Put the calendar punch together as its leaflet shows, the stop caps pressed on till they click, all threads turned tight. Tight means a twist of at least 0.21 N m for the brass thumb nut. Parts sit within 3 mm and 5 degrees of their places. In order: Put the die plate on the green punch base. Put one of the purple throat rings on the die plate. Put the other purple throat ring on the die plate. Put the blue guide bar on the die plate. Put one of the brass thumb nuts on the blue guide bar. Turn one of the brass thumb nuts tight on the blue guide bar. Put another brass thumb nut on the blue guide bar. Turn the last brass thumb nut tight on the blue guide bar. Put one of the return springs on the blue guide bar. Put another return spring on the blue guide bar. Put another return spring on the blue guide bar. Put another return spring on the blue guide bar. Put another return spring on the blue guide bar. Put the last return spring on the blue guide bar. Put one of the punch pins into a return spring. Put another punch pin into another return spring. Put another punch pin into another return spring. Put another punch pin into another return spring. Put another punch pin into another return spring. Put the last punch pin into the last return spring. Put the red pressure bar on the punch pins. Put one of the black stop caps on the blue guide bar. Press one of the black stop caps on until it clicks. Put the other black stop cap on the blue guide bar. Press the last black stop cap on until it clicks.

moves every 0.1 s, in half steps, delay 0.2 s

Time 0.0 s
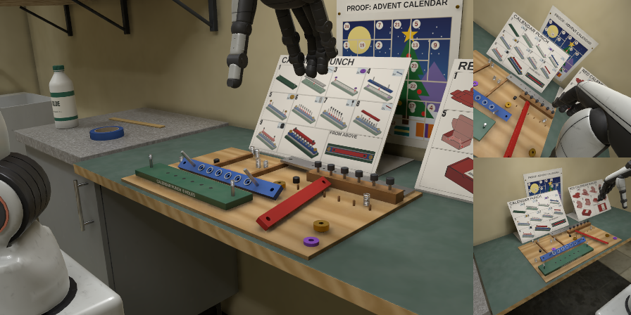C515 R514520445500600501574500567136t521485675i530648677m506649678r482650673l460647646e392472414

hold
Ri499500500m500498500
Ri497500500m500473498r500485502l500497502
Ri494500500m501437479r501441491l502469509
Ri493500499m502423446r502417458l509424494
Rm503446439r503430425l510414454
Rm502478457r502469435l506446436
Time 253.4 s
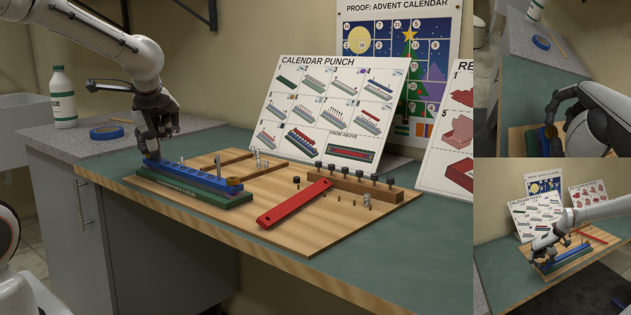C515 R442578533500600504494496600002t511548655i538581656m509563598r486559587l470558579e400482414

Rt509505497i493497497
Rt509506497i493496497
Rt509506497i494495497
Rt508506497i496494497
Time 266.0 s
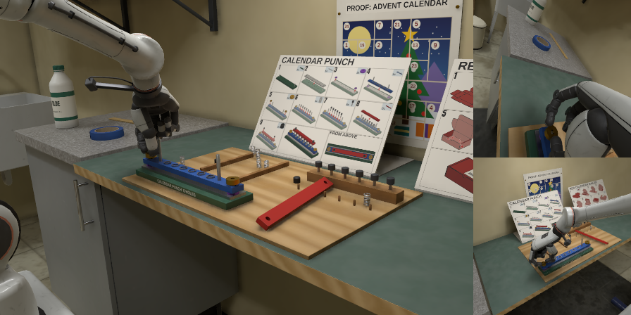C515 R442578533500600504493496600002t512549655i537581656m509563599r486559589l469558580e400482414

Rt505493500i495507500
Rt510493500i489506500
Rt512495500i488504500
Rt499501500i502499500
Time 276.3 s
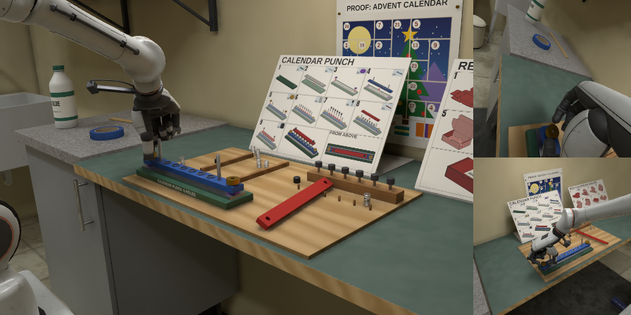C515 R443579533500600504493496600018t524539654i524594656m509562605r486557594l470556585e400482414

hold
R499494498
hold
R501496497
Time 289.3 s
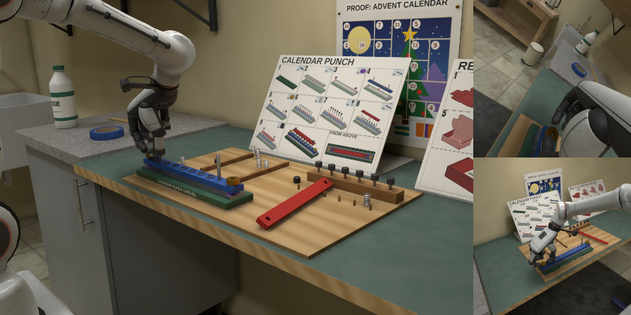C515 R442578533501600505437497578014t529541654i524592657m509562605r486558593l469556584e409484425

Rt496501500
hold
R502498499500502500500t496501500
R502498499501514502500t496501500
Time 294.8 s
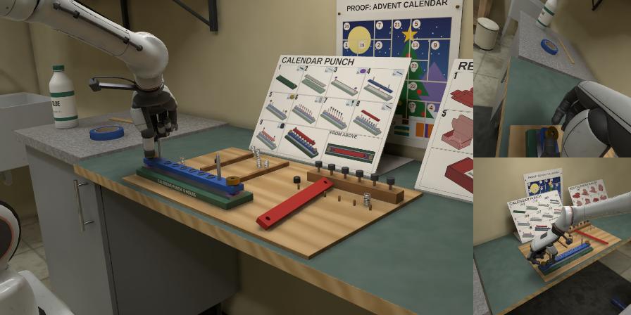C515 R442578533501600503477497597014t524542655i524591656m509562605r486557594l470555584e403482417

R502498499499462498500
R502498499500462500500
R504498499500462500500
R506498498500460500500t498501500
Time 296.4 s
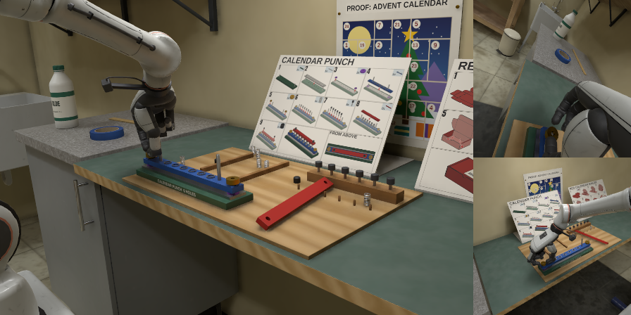C515 R442578533501600503470497595012t521543655i524591656m509562605r486557594l470555584e403482417

R499498498502512499500
hold
hold
hold
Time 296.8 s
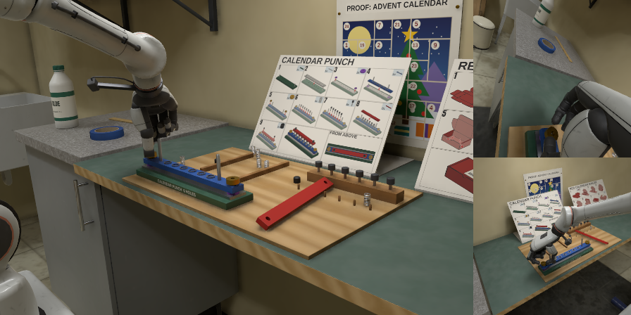C515 R442578533501600504487497599013t524542655i524591656m509562605r486557594l470555584e401482415

Rt500505500i501495500
hold
Ri501495500
Rt500498499i500495500
R499498498t500498499i500495500
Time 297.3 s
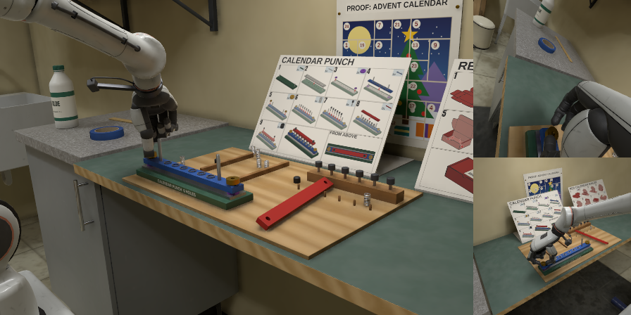C515 R442578533501600504486497599009t524545655i525588656m509562605r486557594l470555584e401482415

Rt500500499i500499499
Rt501504499i501497498m500500498r500500497l500501498
Rt501506498i501495496m500499495r500500496l501500496
Rt501506498i501494497r500500496l501501496
Rt500507498i501493497m500500495r500500496l501501496
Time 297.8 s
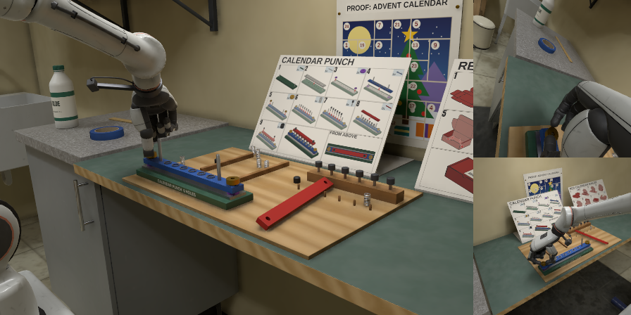C515 R442578533501600504486497599008t525545654i525586657m509562604r486557592l470556583e401482415

Rm500500495r500500496l501501496
Rr500501496
Rm500500496r500501496l500501497
Rm500500496r500501496l500501497
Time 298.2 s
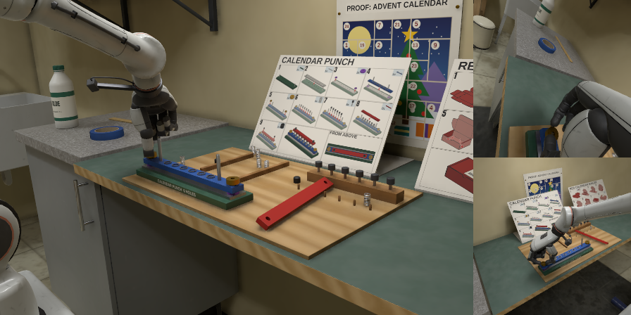C515 R442578533501600504486497599007t524545654i525586657m509561597r486557587l470557578e401482415

hold
Rm500501496r499501496l500501497
hold
hold
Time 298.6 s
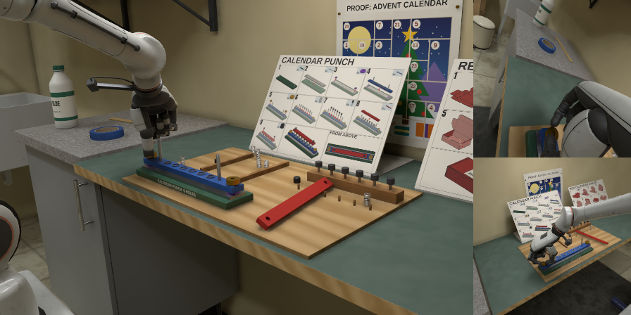C515 R442578533501600504486497599007t524545654i525586657m509561592r486558583l470558575e401482414

Rm500502499r500502499l500501499
R502498499500502500500
R502498499500504500500
hold
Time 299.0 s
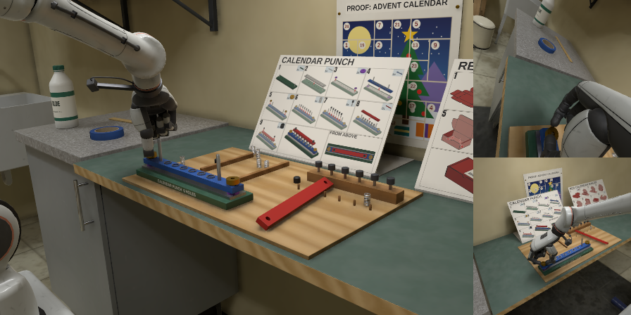C515 R442578533501600504487497599008t524545654i525586657m509563589r486560580l469559572e401482414

hold
Rt501505498i501494497
Rt500502499i500498499
Rt500499500i500501500
Rt500498500i500502500
Rt500497500i500503500
Rt500495500i499506500m500499505r500499502l501498503
Rt500494500i499508500m500499508r500499505l500498504
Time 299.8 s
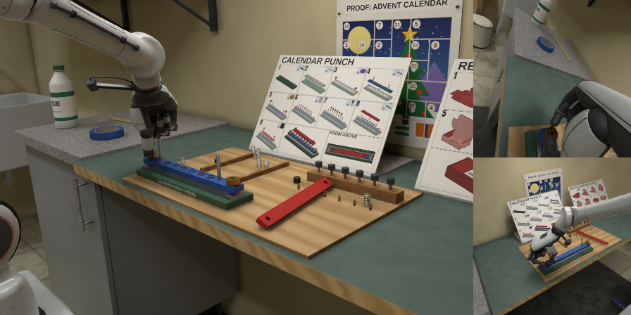C515 R442578533501600503488497599011t524544654i525587657m509564589r486560580l469560572e400482414

Rt500496500m499499508r500496507l501497508
Rm499500508r500498509l500499505
Rm500499507l500500504
Rm500499506r500501505l500500502
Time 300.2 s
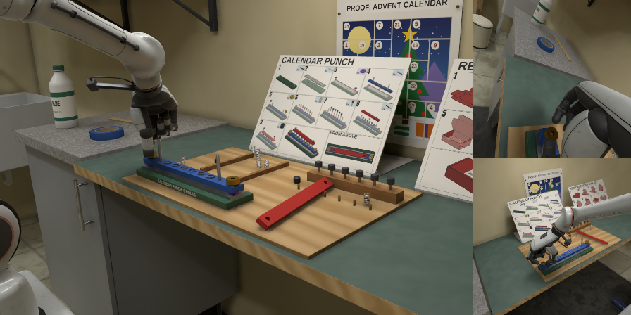C515 R442578533501600503488497599020t524538654i524595657m509563598r486557586l469557578e401482414

Rr500500503l501500502
Rm500500502l501500502
Rl501500502
Rr500500501l500499502
hold
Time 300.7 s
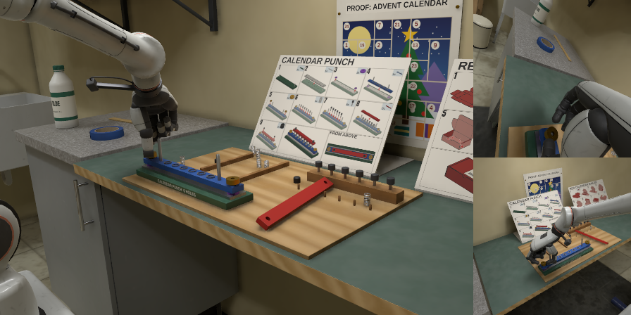C515 R442578533501600503488497599020t524538654i524596657m509562605r486557593l470557583e401482414

Rl500499501
R499500498499500498500
R501502497502500487500
R501504497504500475500
R501504497505502471500
R502504499504502469500
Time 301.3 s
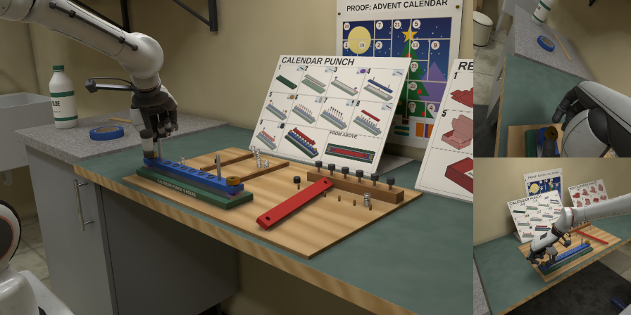C515 R443578533508600504488497599020t524538654i524596657m509562605r486557594l469555584e399482412

R504504499504500469500
R502504499505500471500
R500502500504500482500
hold
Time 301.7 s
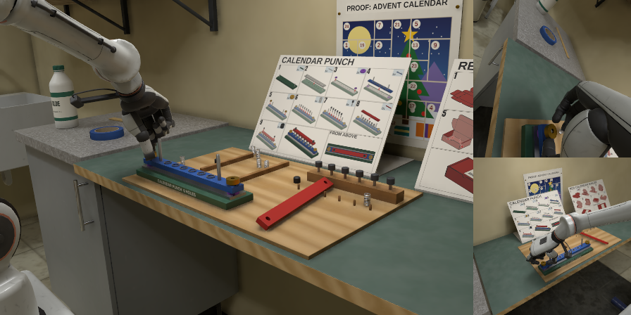C515 R445579533530595507488497599020t524538654i524596657m509562605r486557594l469555584e396482407

hold
R501500497
Rt500503500i500497499
Rt500505500i500494499
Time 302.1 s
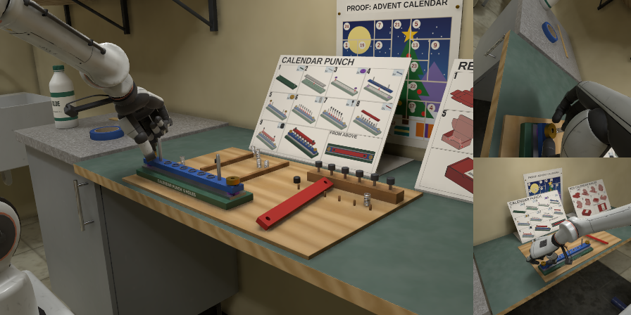C515 R445579534535593508488496599020t524538654i524596657m509562605r486557594l469555584e396482406

hold
Ri500495500
Ri500495500
Rt500501500
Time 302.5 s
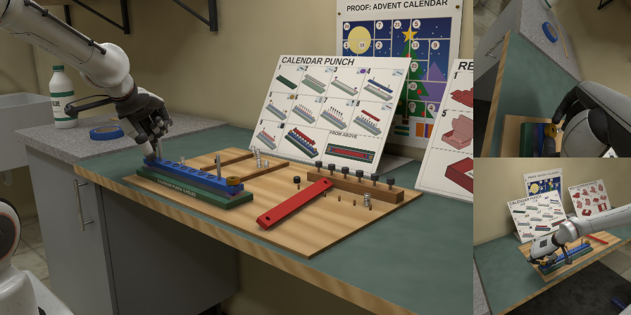C515 R445580534535593508488496599013t524542654i525591656m509562605r486557594l469555584e396482406

Rt500497500i501495500
Rt501502499i501497499
Rt501511496i502490495m500500496r500501496l501501497
Rt502519492i503483490r500500496l501501496
Rt502520492i503481490m500500495r500500496
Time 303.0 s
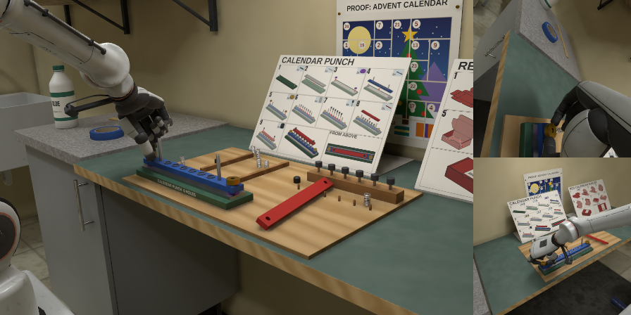C515 R445579534535593508488496599011t524542654i525586657m509562605r486557594l469556584e396482406

Rt503520492i504480490m500500495r500500496l501501497
Rr500500496l501501497
Rm500500496r500500496l501501497
Rt502520491m500500496r499501496l500501497
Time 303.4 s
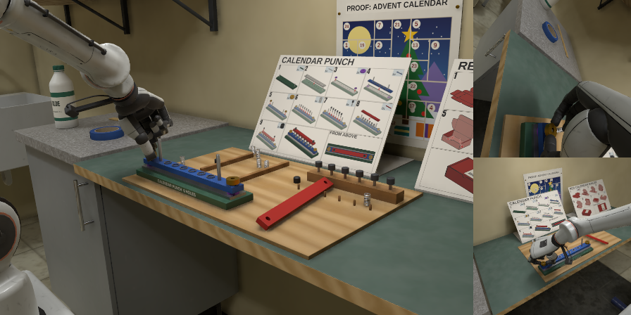C515 R445580534535593508488496599008t525545654i526585656m509562598r486557588l470557579e396482406

hold
R499500496500510500500m500500496r500501496l500501497
R499500496498520501500m500500496r500501496l500501497
R499500496498524501500
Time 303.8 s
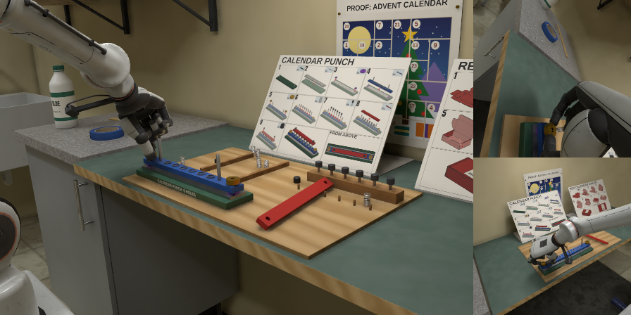C515 R445579534535593508489496599007t525545654i528585656m509562594r486558584l470558576e396482406

R499500496500526500500m500502498r499502498l500501498
R499500496499526498500
R501500497497528499500
R501500497497528499500t507520490m500500499r500502499
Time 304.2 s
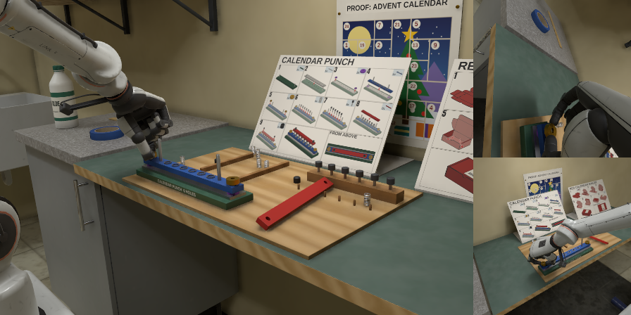C515 R445580533535594502508495600008t522545654i528586656m509563590r486559580l469560573e396482407

R501498497499528498500
R501498496499528498500
R501498496499526498500
R501498497500520500500
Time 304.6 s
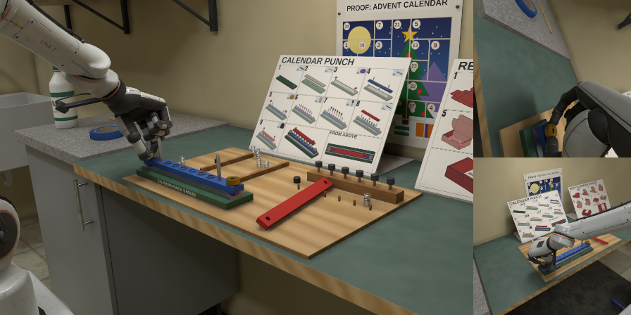C515 R445580533535593494527496596008t519545654i528585656m509564589r486561579l469560572e397482410

R501498497500514500500t510521490i501481491
R501498497500500500500
hold
hold
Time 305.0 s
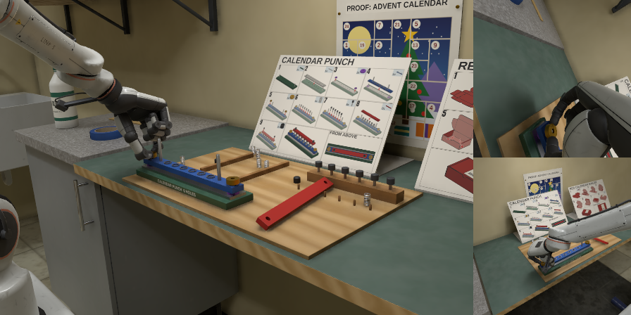C515 R445580533534593490538496592008t519544654i529585655m509564589r486561579l469560572e398482411

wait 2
Ri500482491
Rt506510496i500491497
Rt501500500i501500500
Rt500499500
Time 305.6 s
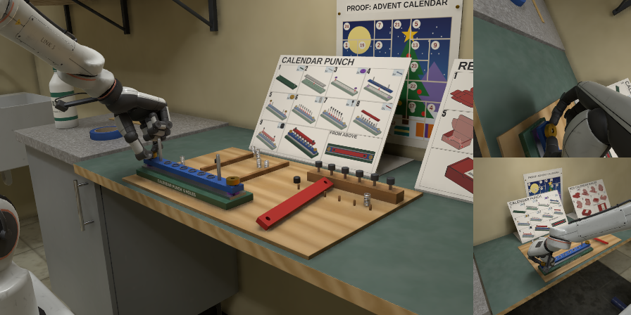C515 R445580533534593491535496593009t520544654i527585655m509564589r486561579l469560572e398482411

Rt500499500i500502500
Rt501498499i500502500
Rt501497499i500503500
Rt502493500i498508500m500499507r500499502l500499502
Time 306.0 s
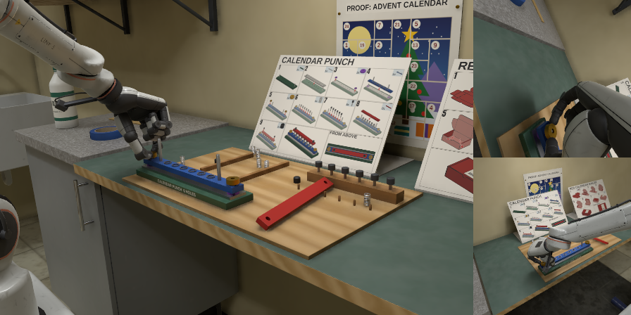C515 R445580533534593491536496593012t519542655i529587656m509564589r486561579l469560572e398482411

Rt503496500i496509500m500497510r500497509l501496505
Rt503499500i496505500m500497511r500498506l501498506
Rt502501500m500500509r500496506l501496505
Rm500501506r500497505l501499506
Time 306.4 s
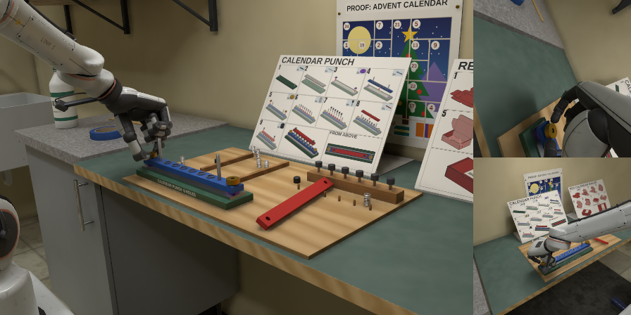C515 R445580533534593490536496593021t522537654i526596656m509561597r486559585l469557576e398482411

Rl501499506
Rm500500502r500500503l500501504
Rt501500500r500501502l500500502
Ri499500500r500502503l500500501
